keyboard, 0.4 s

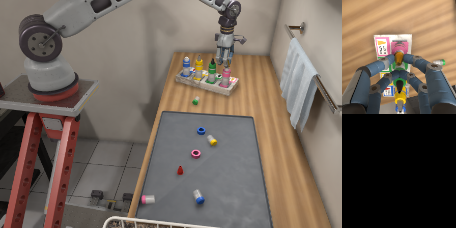R 243 589 1177, 2 100 1, -50 2 -87, 14, tips 18 -14 146, 18 15 146, -18 6 146, -18 -5 146. Base. Camera 739, -1 60 80, 100 1 0

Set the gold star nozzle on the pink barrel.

> f8 x14
